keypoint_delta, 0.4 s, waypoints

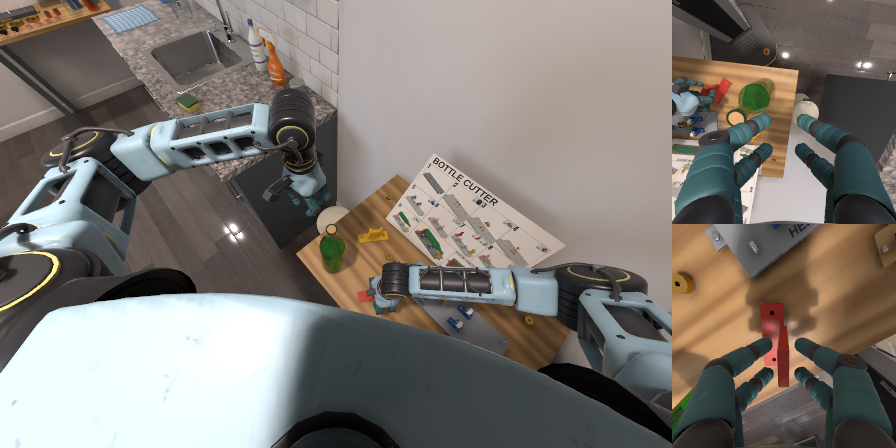R 135 722 109, 0 100 0, 15 0 -99, 22, tips 19 -19 132, 19 19 131, -19 20 131, -19 -20 131. L -64 450 283, 0 100 1, -73 -1 68, 26, tips 18 21 131, 19 -21 131, -19 -21 131, -19 20 131. Base. Camera 803, 0 90 45, 100 0 0

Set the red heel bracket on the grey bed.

R500508500499500504500500496t500500500i500500500m500500500r500500500 Lt500500500i500500500m500499500r500500500 B500500500
